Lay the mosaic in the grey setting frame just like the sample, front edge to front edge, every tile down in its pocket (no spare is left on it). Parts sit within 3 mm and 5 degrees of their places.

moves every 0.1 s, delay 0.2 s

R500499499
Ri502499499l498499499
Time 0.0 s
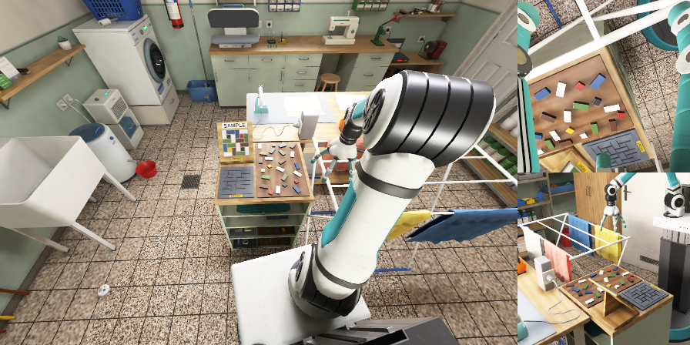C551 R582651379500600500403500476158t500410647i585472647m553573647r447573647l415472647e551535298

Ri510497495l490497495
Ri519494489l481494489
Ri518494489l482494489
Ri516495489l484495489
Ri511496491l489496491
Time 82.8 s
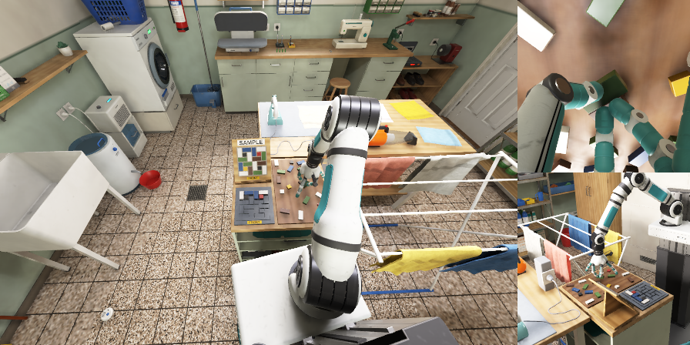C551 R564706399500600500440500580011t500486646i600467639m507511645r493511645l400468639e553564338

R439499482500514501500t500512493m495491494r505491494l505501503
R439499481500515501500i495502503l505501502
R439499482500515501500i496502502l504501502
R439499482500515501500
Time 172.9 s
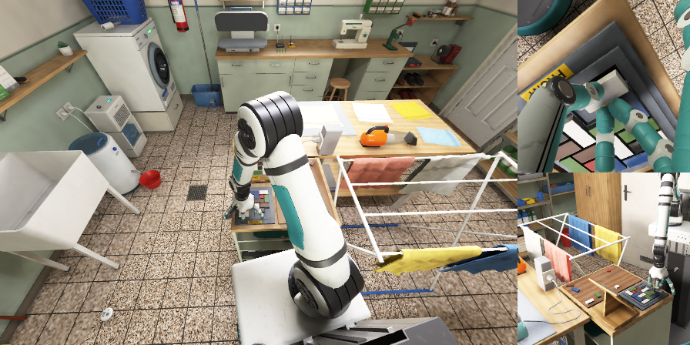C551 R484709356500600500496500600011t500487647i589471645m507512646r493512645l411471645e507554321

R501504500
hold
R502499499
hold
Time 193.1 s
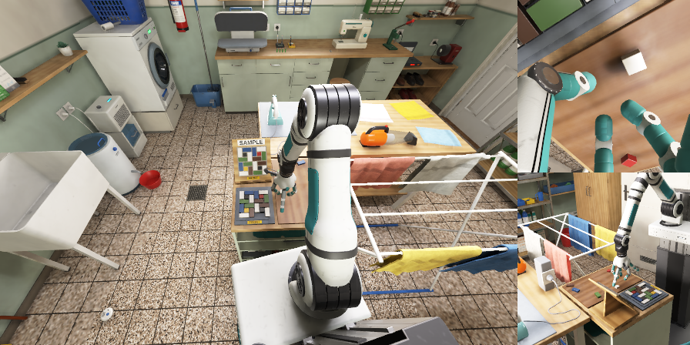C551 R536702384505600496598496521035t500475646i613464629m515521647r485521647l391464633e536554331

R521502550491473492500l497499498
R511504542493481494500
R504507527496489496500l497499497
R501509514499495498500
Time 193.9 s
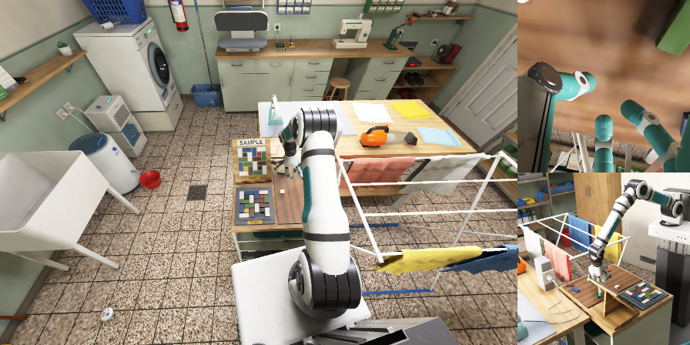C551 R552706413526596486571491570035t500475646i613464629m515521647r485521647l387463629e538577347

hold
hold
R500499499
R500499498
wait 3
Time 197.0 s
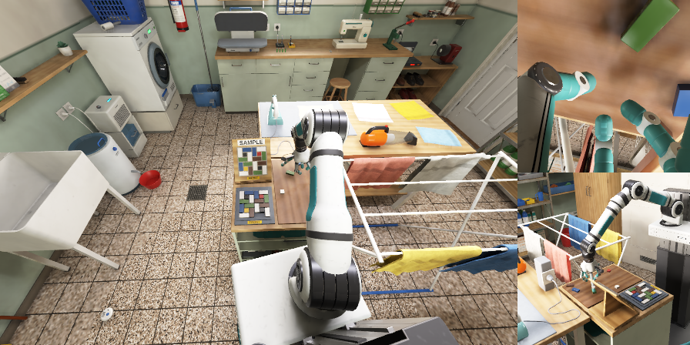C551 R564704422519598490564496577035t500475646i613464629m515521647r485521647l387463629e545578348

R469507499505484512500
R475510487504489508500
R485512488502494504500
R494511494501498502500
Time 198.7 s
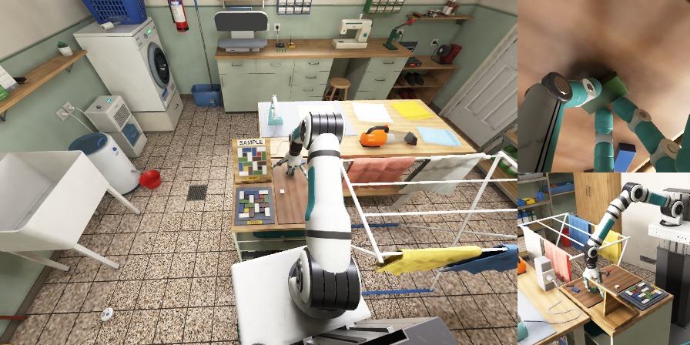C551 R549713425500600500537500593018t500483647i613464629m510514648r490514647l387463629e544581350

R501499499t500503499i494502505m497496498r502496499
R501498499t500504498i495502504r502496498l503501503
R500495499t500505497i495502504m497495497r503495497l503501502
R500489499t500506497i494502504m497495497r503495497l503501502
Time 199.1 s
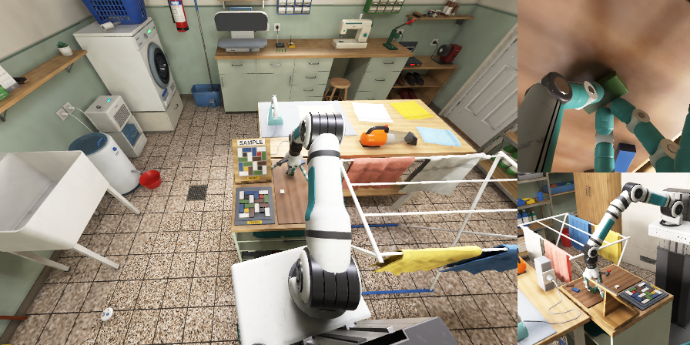C551 R549713425500600500537500593013t500486645i608465633m508512646r492512646l391465633e545581350

R501483495t500507496i494502504m497494496l503501502
R502481478500498500500t500508496i494502504m496494496r503494496l506502504
R501483460500496500500t500509495i495501503m496493496r504493496l506502504
R494489448500494500500t500510495i495501503l507502504
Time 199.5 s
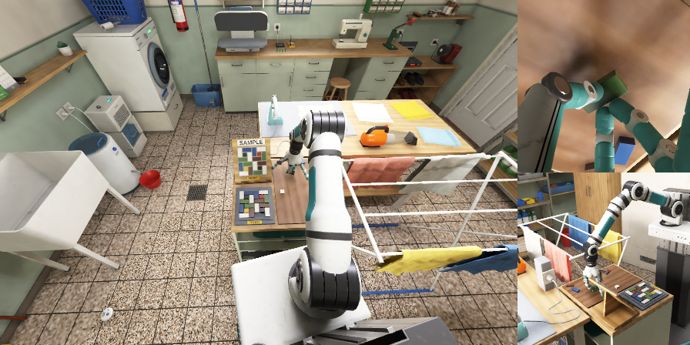C551 R549709424500600500537500593012t500485645i601467638m507511645r493512645l395466636e545578348

R486495443500492500500t500511494i495501503m495492495r504492495l507502504
R477498444500491500500i495502503r505492495l507502504
R469499448499490500500
R461499452499490500500i496501502l505501503
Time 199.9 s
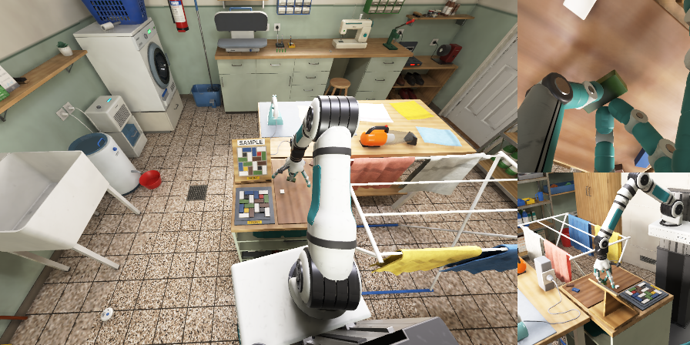C551 R546704404500600501529499596011t500485646i595469642m507511645r493511645l403469641e543563339

R457499456499489500500
R455499459499489501500
R454500460500490501500
R456500460500492501500
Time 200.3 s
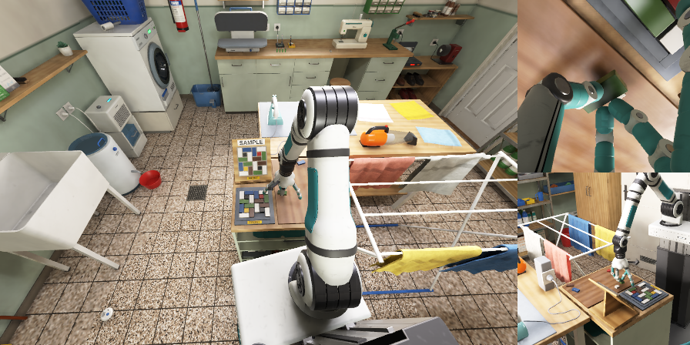C551 R530704383501600500514500599011t500485646i590470645m507511645r493511645l409470645e535554330

R459500461499493500500
R467502466499494500500
R475504471500496501500
R486507481500498501500
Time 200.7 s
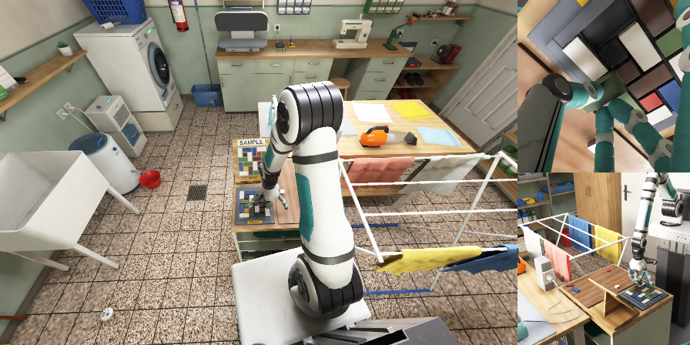C551 R511705366501600500501500600011t500485646i590470645m507511645r493511645l410470645e524550324

R494508491
R499506496499499501500
hold
hold
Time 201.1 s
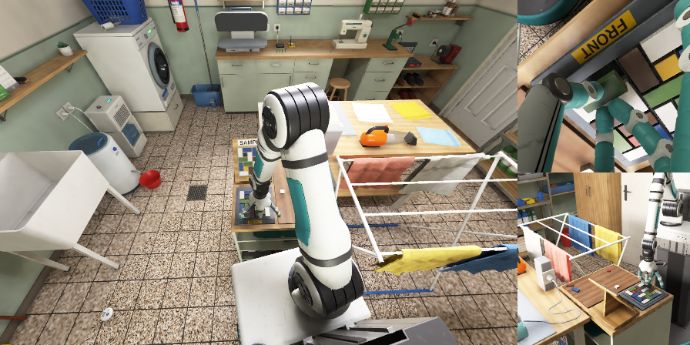C551 R503708358501600500497500600011t500485646i590470645m507511645r493511645l410470645e518550322

hold
hold
R501499500
hold
R502499500
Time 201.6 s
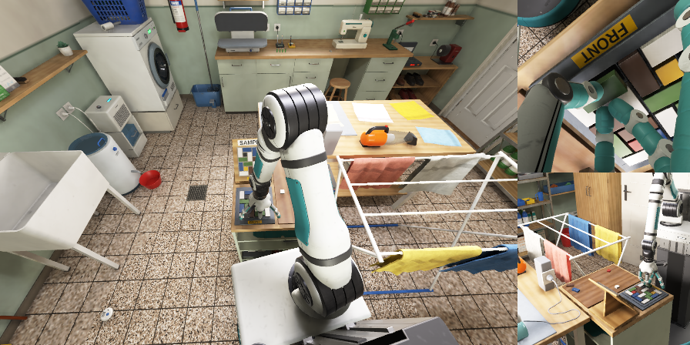C551 R503708357500600500496500600011t500485646i590470645m507511645r493511645l410470645e518551323

hold
hold
hold
R501502499
R500506499
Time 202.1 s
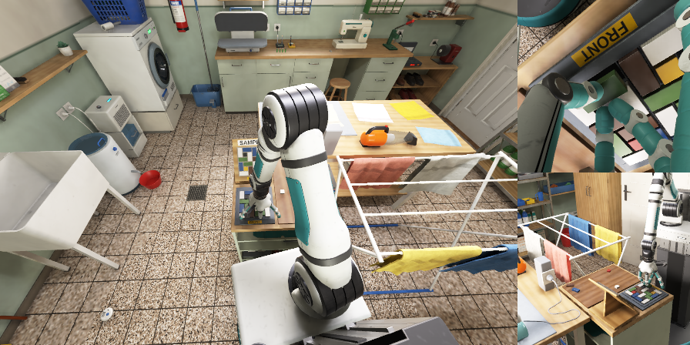C551 R503708357500600499496501600011t500485646i590470645m507511645r493511645l410470645e518551323

R500508499
R501508499
R502505500
hold
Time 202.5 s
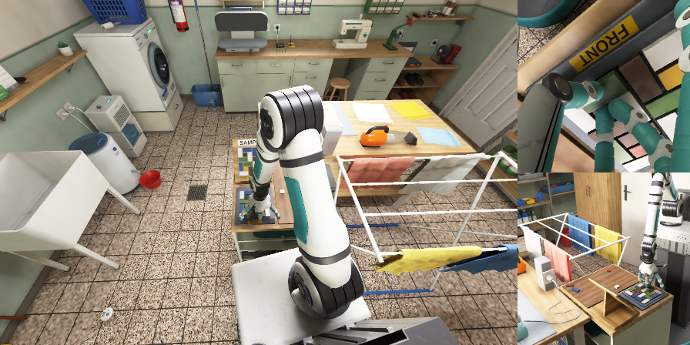C551 R503711357500600499496501600011t500485646i590470645m507511645r493511645l410470645e517552324

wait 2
R501500499t500509494i501500499m497494496r503495496l498500499
Rt500496498i511497494m505504499r495505499l489497494
Rt500484500i516495490m513516501r489513501l485496491
R501497499t500478502i520494486m512515502r485518503l482494487
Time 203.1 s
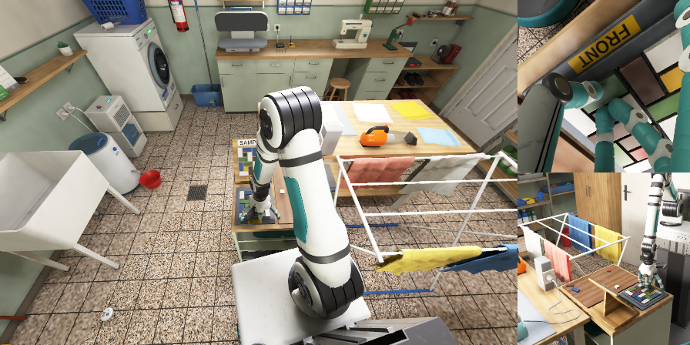C551 R503712357500600500496500600011t500485646i590470645m507511645r493511645l410470645e517553326

R501489499t500482502m512517502r488516502l486495489
R502479499r493510501
R507464500i503499497m504505500
R514453500500499500500
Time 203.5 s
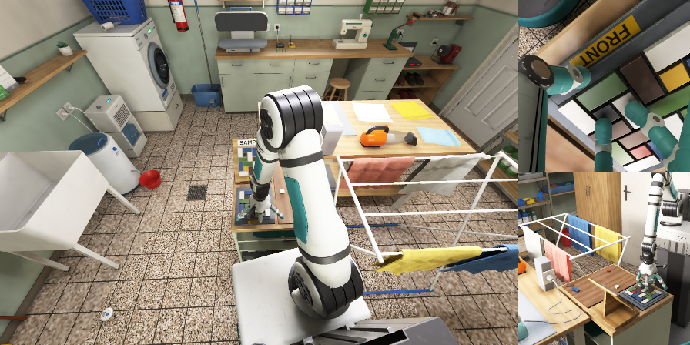C551 R503710357500600499496501600050t500465646i610465632m519526646r480527646l391465633e517552324

R527450501500497500500
R540453501500496500500
R551463502500494500500
R558475502500492499500
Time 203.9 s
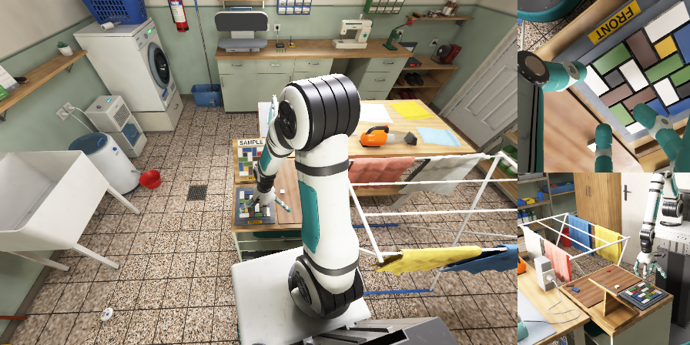C551 R509692358500600500494500600060t500462646i612464629m522531646r478531646l388463629e526541310

R562486502499492499500
R562492502499493499500
R554497502500494499500
R544499501500495499500
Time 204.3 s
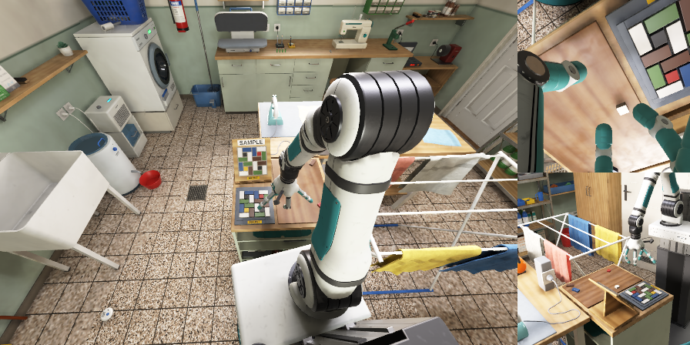C551 R533680359499600500484500599060t500462646i613464629m522531646r478531646l387463629e538535300

R532500501500497499500
R522500501500498499500
R511501500
hold
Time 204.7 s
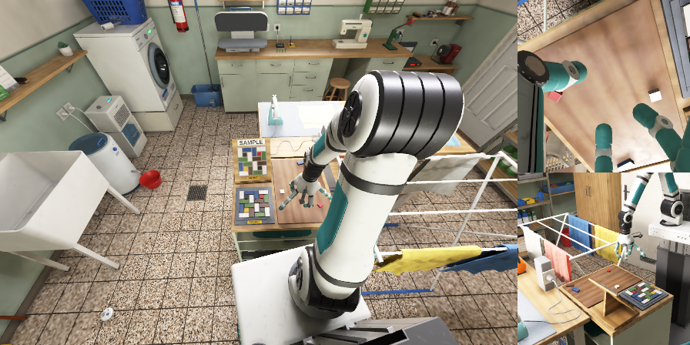C551 R551679359499600500476500597060t500462646i613464629m522531646r478531646l387463629e544535299

hold
hold
hold
hold
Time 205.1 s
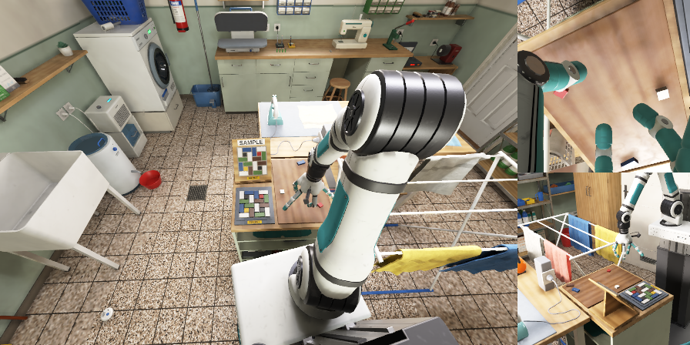C551 R554680359500600500475500597060t500462646i613464629m522531646r478531646l387463629e545535300

hold
hold
hold
hold
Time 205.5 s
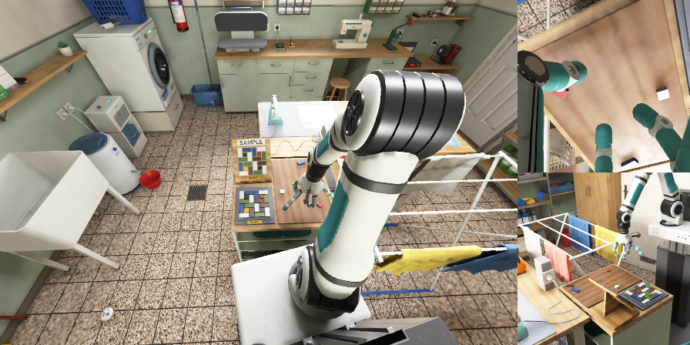C551 R554680359500600500476500597060t500462646i613464629m522531646r478531646l387463629e545535300

hold
hold
hold
hold
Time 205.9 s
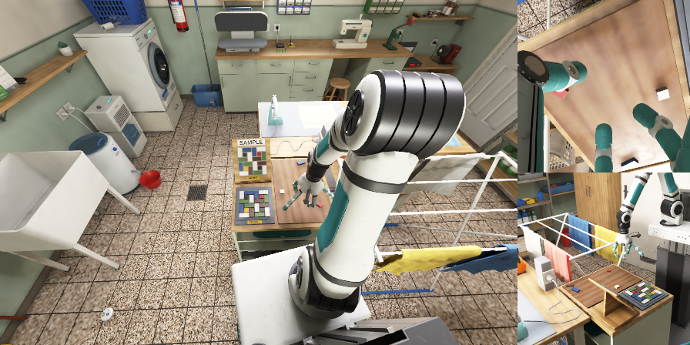C551 R554680359500600500476500597060t500462646i613464629m522531646r478531646l387463629e545535300

done
